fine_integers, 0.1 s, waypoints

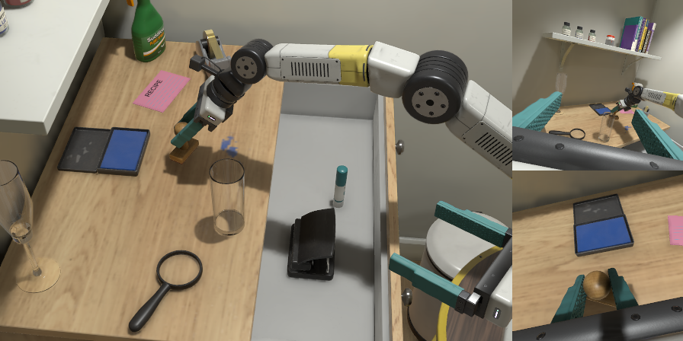R 918 -57 273, 58 23 -78, 36 -93 0, 34. L 340 264 584, 97 -24 -7, -24 -97 -5, 110. Camera 289 882 1312, 30 -63 -72, -91 -42 -1
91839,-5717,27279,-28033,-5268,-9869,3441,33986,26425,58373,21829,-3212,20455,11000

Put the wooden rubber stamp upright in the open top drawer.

85271,-8369,27930,-28051,-5273,-9822,2444,33975,26377,58387,21825,-3209,20472,11000
